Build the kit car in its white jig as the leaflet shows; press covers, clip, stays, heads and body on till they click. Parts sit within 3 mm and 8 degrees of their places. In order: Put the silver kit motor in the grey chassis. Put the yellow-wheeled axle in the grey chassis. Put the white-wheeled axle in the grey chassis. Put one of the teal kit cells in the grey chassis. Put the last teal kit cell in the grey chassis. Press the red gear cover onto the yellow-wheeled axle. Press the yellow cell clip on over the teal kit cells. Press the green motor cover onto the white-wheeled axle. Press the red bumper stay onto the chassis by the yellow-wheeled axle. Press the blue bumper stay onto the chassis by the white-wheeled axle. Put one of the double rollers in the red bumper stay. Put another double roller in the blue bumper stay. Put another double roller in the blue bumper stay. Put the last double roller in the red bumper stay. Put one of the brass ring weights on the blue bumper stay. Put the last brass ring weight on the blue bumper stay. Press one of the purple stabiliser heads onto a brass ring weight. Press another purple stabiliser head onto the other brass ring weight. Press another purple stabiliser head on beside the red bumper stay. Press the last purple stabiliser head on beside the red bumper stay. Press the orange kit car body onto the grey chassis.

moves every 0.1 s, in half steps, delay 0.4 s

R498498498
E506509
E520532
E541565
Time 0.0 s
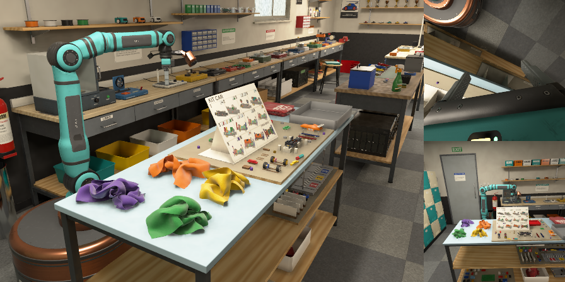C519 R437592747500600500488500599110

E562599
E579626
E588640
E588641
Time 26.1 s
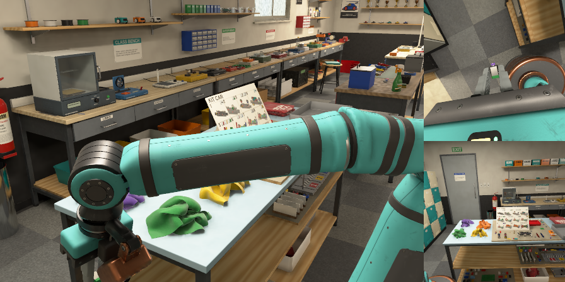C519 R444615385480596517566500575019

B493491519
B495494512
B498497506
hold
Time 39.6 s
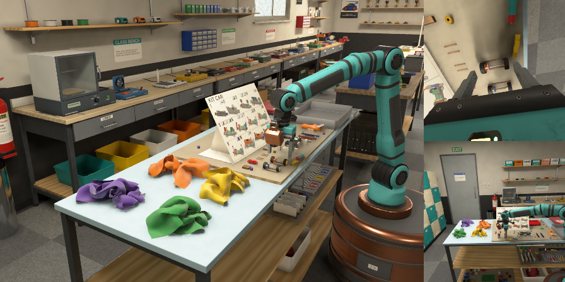C519 R568642603500600501585500447079

hold
hold
hold
hold
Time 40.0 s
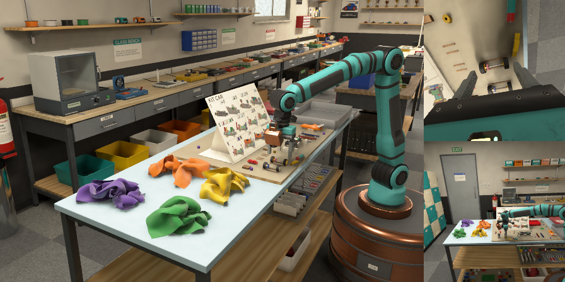C519 R568642602500600500585500447079

hold
R500512500
R499526498
R499536498
R500534500
R501526502
R501518502
hold
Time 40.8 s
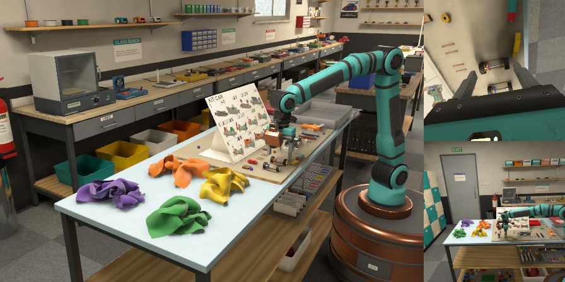C519 R568644602500600500585500447079

hold
hold
hold
R501498502500500500460
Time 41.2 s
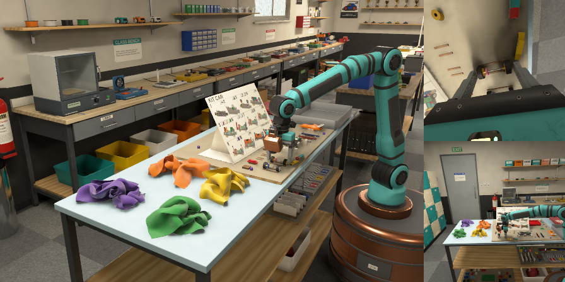C519 R568649602500600500585500447079

R501498502500500500460
R501498502500500500460
R501496502500500500490
R501496502500500500490
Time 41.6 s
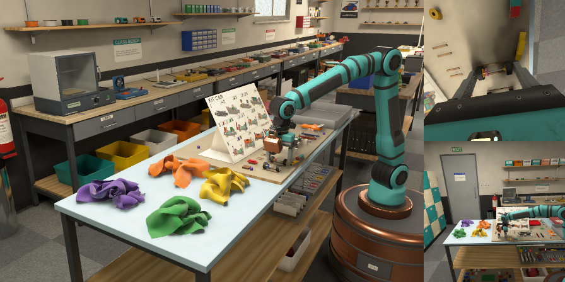C519 R568649602500600500585500447079

R501496502500500500490
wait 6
R503486501
R503474505
R511458517
R518448536
R533448564
